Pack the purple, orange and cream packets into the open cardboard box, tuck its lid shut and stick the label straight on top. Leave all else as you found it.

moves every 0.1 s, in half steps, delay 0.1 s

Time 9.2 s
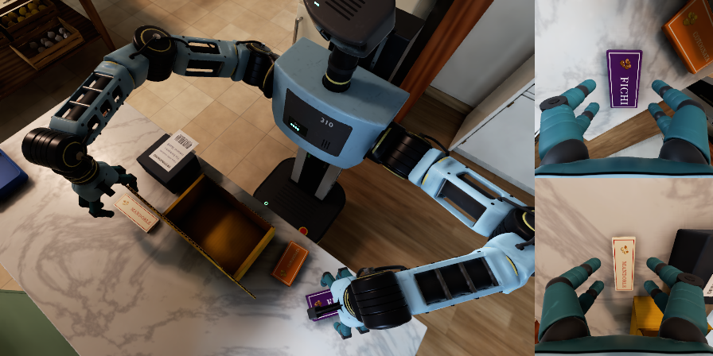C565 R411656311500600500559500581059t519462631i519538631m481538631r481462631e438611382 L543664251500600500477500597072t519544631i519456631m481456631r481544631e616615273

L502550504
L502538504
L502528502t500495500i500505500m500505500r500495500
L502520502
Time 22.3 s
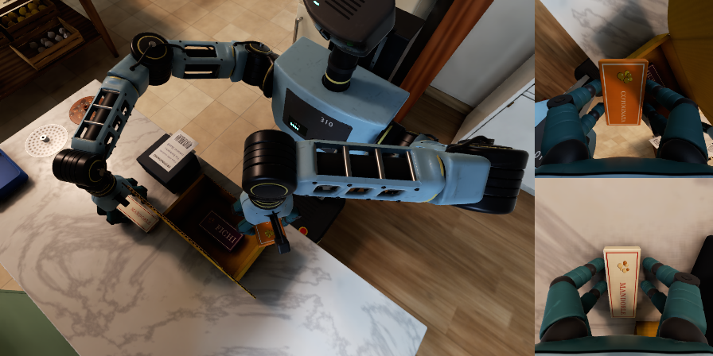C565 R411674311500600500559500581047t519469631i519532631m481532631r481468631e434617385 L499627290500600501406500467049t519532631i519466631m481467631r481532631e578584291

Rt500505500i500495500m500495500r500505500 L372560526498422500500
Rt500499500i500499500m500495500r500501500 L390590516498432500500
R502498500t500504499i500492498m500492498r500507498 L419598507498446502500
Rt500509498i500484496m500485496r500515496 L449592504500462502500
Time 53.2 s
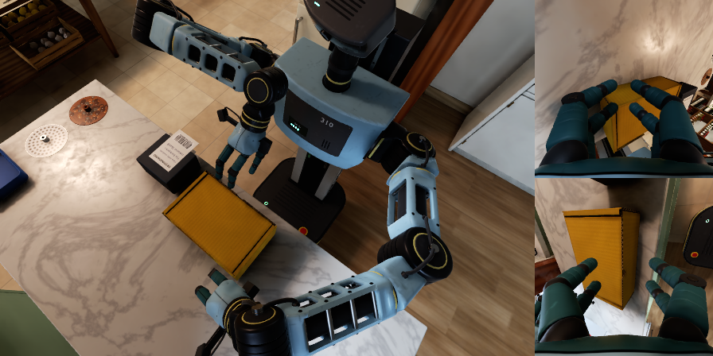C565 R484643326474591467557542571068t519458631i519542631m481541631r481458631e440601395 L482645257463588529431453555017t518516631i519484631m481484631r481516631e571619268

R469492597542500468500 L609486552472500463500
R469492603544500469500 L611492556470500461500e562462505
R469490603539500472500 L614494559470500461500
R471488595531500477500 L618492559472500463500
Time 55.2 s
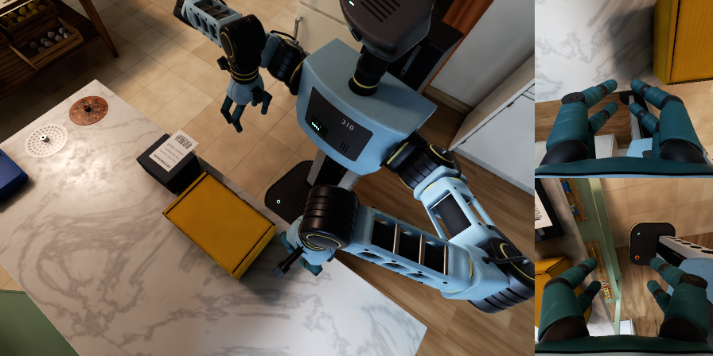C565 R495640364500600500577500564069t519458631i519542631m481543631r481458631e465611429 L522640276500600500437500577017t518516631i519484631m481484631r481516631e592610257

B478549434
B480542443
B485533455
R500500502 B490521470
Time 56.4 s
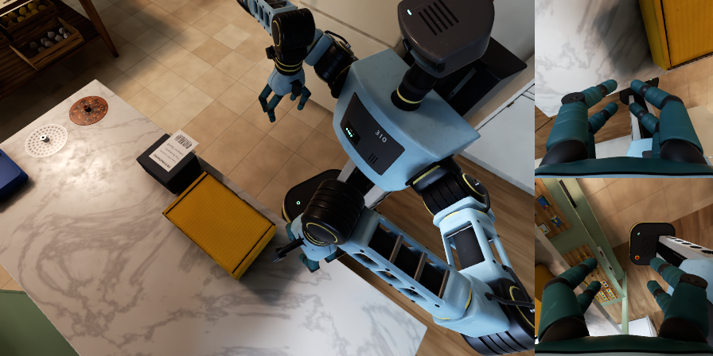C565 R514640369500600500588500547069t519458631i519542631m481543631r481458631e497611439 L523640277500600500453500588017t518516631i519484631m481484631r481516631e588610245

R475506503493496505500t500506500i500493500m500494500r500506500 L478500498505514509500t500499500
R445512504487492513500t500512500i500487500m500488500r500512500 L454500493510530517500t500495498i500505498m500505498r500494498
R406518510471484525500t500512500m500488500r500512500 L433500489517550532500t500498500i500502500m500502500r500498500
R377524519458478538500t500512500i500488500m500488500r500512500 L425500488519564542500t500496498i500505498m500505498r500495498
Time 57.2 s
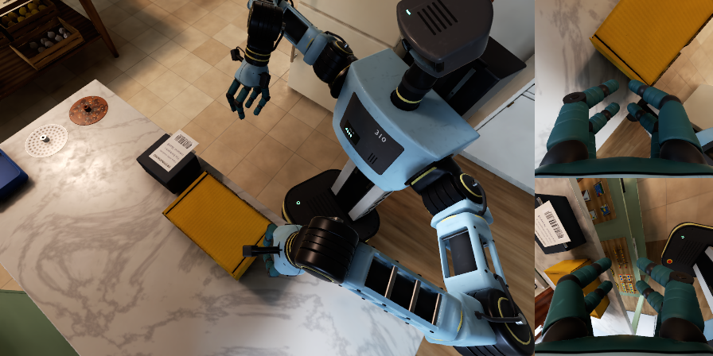C565 R486646372474590464571542556033t519476631i519524630m481525631r481475631e506627457 L506640275473594520504480598012t518514631i519486631m481486631r481513631e588617242

R362534509454476569500t500512497i500484495m500483495r500517495 L429502486503570569500e516546484
R376542490466484557500t500499502i500502502m500502502r500498502 L423502486498564570500
R406544474476490540500t500504499i500492498m500492498r500508498 L425502486497552562500
R433540467485494525500t500496502i500507503m500507503r500493503 L433502487497538550500
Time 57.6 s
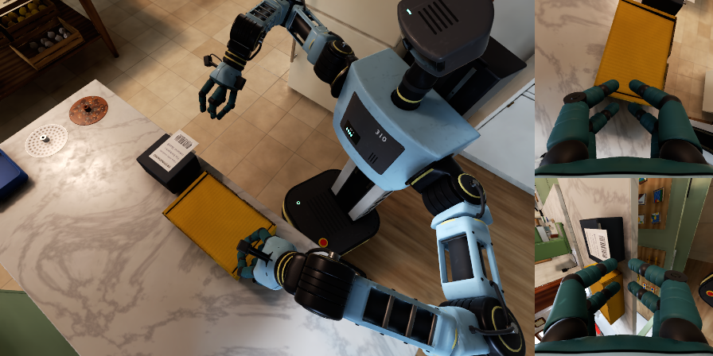C565 R461652371452563439541578548016t519483630i519515629m481514629r481486629e522638470 L492641274450578538551491586012t518514631i519486631m481486631r481514631e589626240

R465526474490498515500t500497501 L457500491496522534500
R486512484495500508500m500507502 L478498496
L494498499499504508500
hold
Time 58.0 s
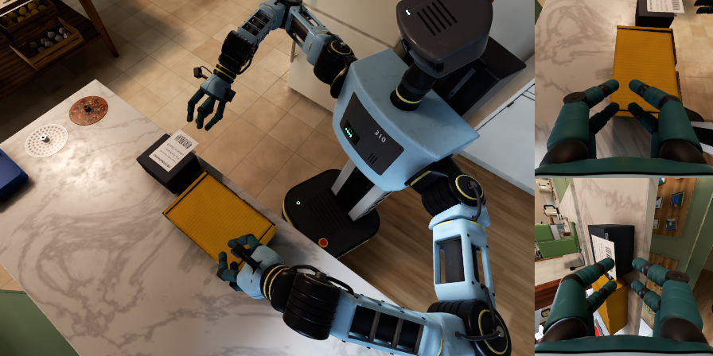C565 R456655367449558436536582545023t519480631i519520631m481519631r481481631e520638469 L486640273443571542559500580012t518514631i519486631m481486631r481514631e588629239

L502500500
R500500500
R493504491
R481510476
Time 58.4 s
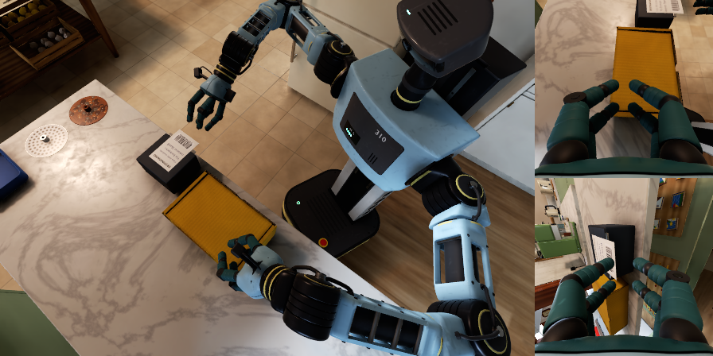C565 R456656367449557436536582545024t519480631i519520631m481520631r481480631e520638469 L486641273443571542560500580012t518514631i519486631m481486631r481514631e588629239

R470512461t500501500i500498500m500497499r500503499
R469510456t500505498i500492497m500491497r500509497
R470506459t500501499i500498499m500497499r500503499
R474502465t500505499i500492498m500492498r500508498
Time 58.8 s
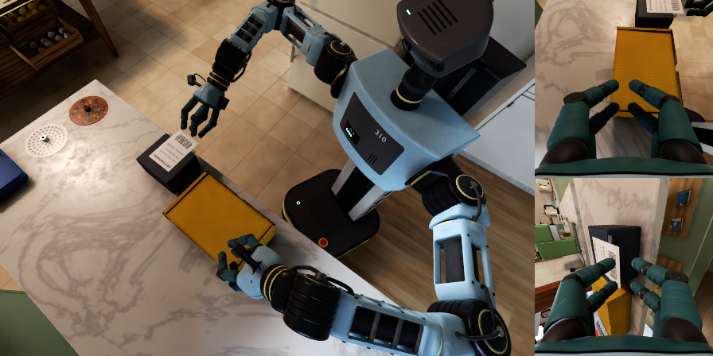C565 R451657361450558436536582545018t519483630i519516630m481515630r481485630e514637465 L486641273443571542560500580012t518514631i519486631m481486631r481514631e588629239

R479500472t500502502i500499502m500499502r500501502
R488498483m500499502r500501502
R495498491t500503501i500499502m500499502r500501502
Rt500505500i500496501m500496501r500504501
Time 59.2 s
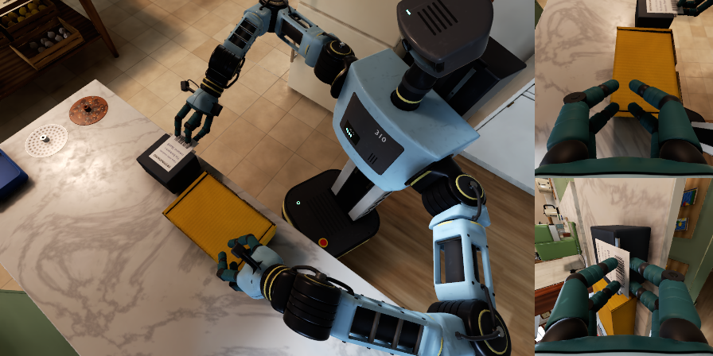C565 R448658357449558436536582545013t519485631i519514631m481513631r481487631e509636461 L486641273443571542560500580012t518514631i519486631m481486631r481514631e588629239

Rt500506500i500495500m500495500r500505500
R502498500t500505500i500494500m500494500r500506500
Rt500505500i500494500m500494500r500506500
Rt500505500i500495500r500501500
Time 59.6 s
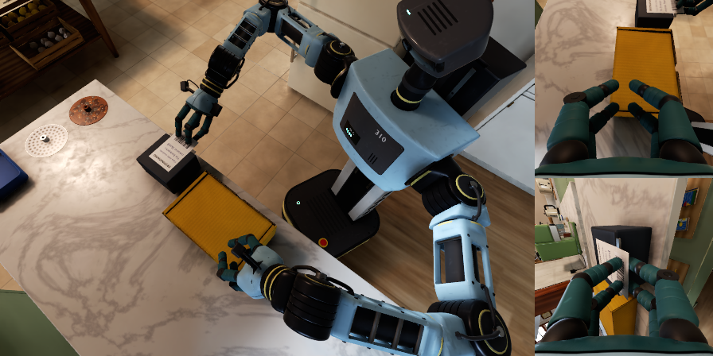C565 R448658357449557436536582545002t519491631i519509631m481509632r481492632e508636461 L486640273443571542560500580012t518514631i519486631m481486631r481514631e588629239

Rt500504498i500493497m500493496r500508496
Rt500508495i500487492m500486492r500515492
R500494498t500512492i500481488m500481488r500521488
R500484498t500512494i500483490m500482490r500519489
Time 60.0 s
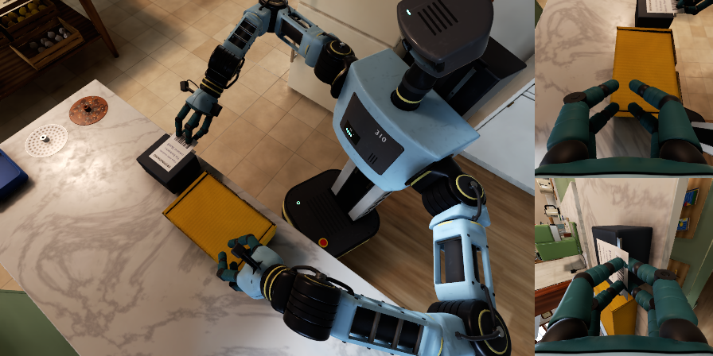C565 R448658357449557436536582545000t519493631i519506631m481506631r481493631e508636461 L486641272443571542560500580012t518514631i519486631m481486631r481514631e588629239

R498472496t500511495
R497462494r500518490e489484487
R495452491i500485492
R493444489
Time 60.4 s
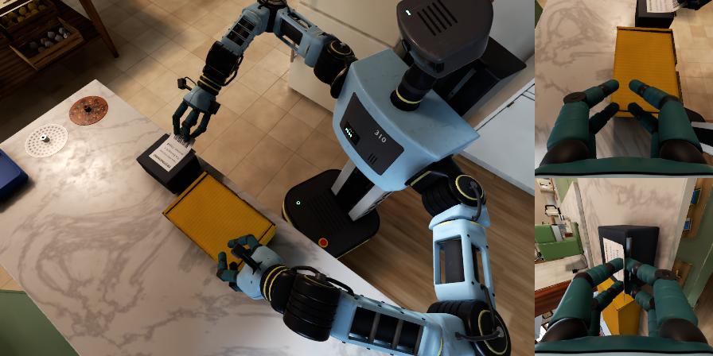C565 R447653356449557436536582545000t519494630i519505630m481505630r481494631e507635460 L486641272443571542560500580012t518514631i519486631m481486631r481514631e588629239

R491440487
R494434485
R495430489
R497428492
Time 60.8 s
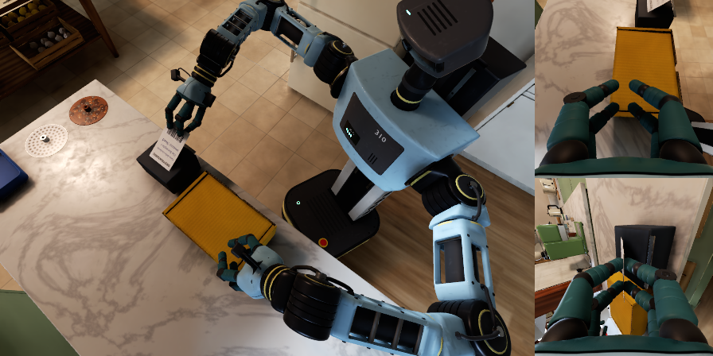C565 R445642354449558436536582545000t519494630i519505630m481505630r481494631e504631456 L486641273443571542560500580012t518514631i519486631m481486631r481514631e588629239

R498440496
R500462498
hold
hold
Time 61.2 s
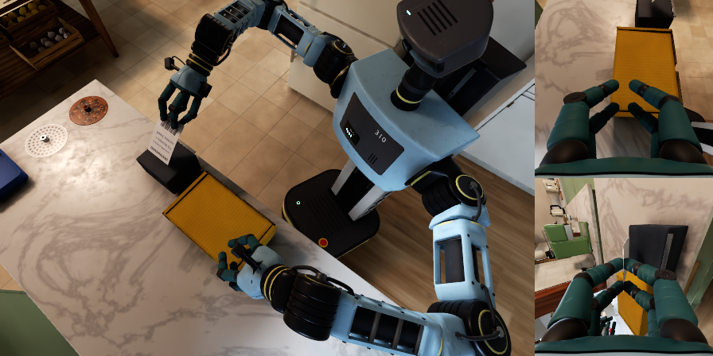C565 R445635353449558436536582545000t519494630i519505630m481505630r481494631e502629454 L486641273443571542560500580012t518514631i519486631m481486631r481514631e588629239

hold
hold
R505476492500500504500t500508496i500488494m500487493r500515492
R510456479497502506500t500507497i500491496m500489495r500513494
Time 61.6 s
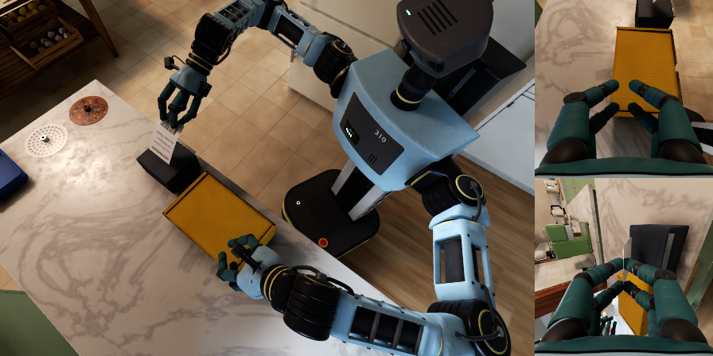C565 R445635353449557436536582545000t519494630i519505630m481505630r481494631e502629454 L486641273443571542560500580012t518514631i519486631m481486631r481514631e588629239

R519444452496506516500t500506498i500492497m500491496r500512495
R531446423493510523500t500505498i500493497m500492496r500511495e473460453
R543458398491512531500i500494497m500493497r500510495e465460436
R557468386490514533500t500505498e462456423
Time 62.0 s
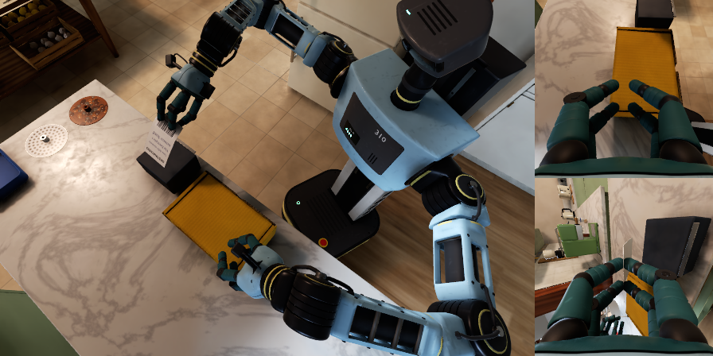C565 R447626345442551437530586542000t519494630i519506630m481506630r481494631e499625450 L486641273443571542560500580012t518514631i519486631m481486631r481514631e588629239

R567480383491512527500t500504498m500493497r500509495
R577486384492508517500i500494498m500494497r500509496
R583498388498502502500i500495498
R584510391501496488500
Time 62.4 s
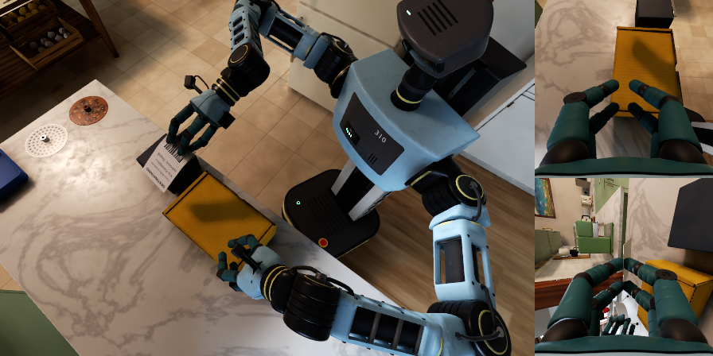C565 R457623325432540439521591537000t519494630i519506630m481506630r481494631e493618436 L486641272443571542560500580012t518514631i519486631m481486631r481514631e588629239

R584526397507490477500e485468396
R581542402507488471500r500508496
R572554415507488471500
R560560432507490475500m500494498
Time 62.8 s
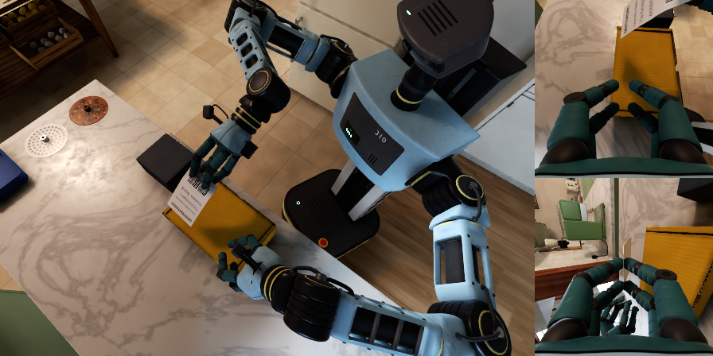C565 R471628308440550437530586541000t519494630i519506630m481506630r481494631e490613419 L486641272443571542560500580012t518514631i519486631m481486631r481514631e588629239

R545560461506494483500
R532556485
R523552507503498494500
R520550516502498496500
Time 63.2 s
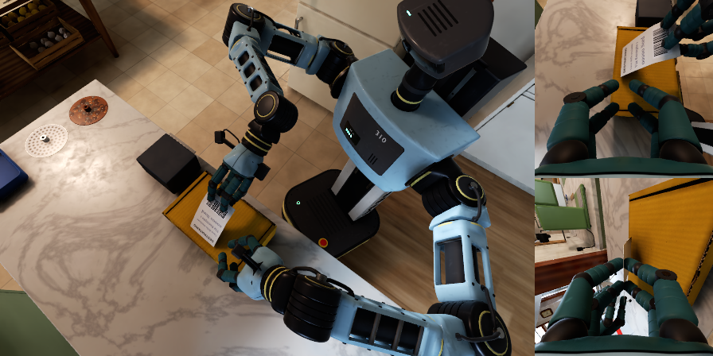C565 R478638301447557437536582544000t519494630i519506630m481506630r481494631e489614409 L486641272443571542560500580012t518514631i519486631m481486631r481514631e588629239

R516548520505498494500
R514546518
R510542515504500496500e497508506
R509534511504500496500
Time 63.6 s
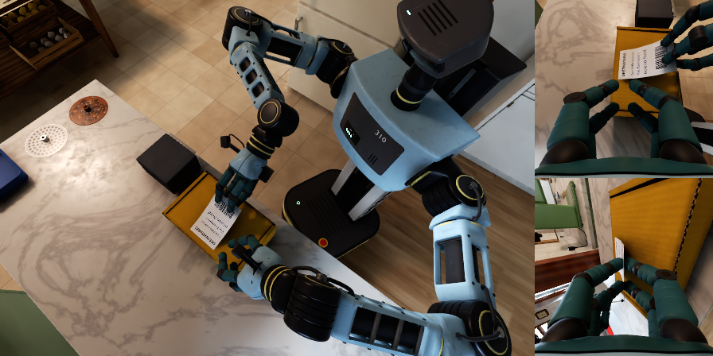C565 R481646304449560438538580546000t519494630i519506630m481506630r481494631e488617411 L486641272443571542560500580012t518514631i519486631m481486631r481514631e588629239

R505522509
hold
hold
R502500502
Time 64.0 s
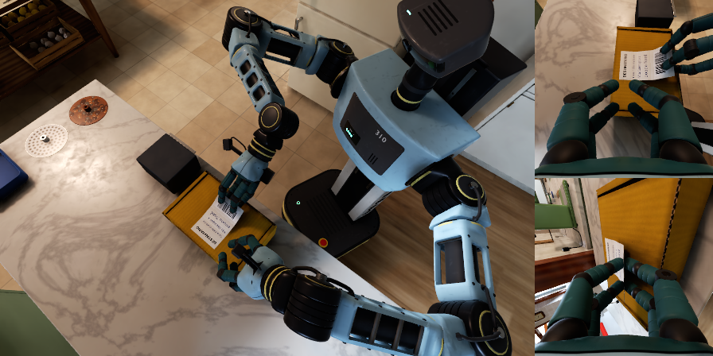C565 R481650305450561439539579547000t519494630i519506630m481506630r481494631e487617411 L486641272443571542560500580012t518514631i519486631m481486631r481514631e588629239

hold
hold
L481502522
L461508540
L437514563500502500500
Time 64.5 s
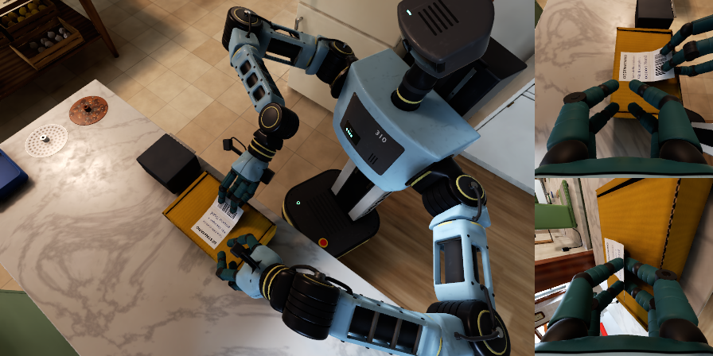C565 R481650305450562439539579548000t519494630i519506630m481506631r481494631e487617411 L483641275443571542560500580012t518514631i519486631m481486631r481514631e586629240

L423518576
L421520576
L430524569
L448530551500500502500
